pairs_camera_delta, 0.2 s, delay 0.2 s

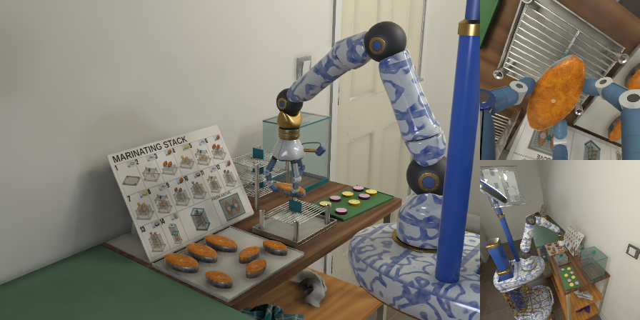R 138 79 1640, 1 95 30, -66 23 -71, 60, tips 0 -40 147, 31 18 146, -32 19 146. Base. Camera 704, -1 -95 -30

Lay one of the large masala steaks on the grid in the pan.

position x=+45 y=+17 z=+32 rotation rx=+0.0 ry=-0.6 rz=-0.8 grip=-15 thumb thumb_x=+0 thumb_y=+8 thumb_z=-2 index index_x=-5 index_y=-7 index_z=-2 middle middle_x=+6 middle_y=-6 middle_z=-2 | base forward=+0 left=+0 turn_left=+0.0
